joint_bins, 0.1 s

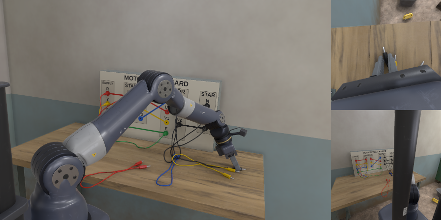R joints 33 62 50 -27 48 56, 602 -436 17, 13 -48 -87, -96 -27 0, 12. Torso joints 392. Base. Camera -459 -458 503, 92 30 -25, 32 -94 5

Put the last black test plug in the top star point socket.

128 127 128 128 129 127 1 128 128 128 128
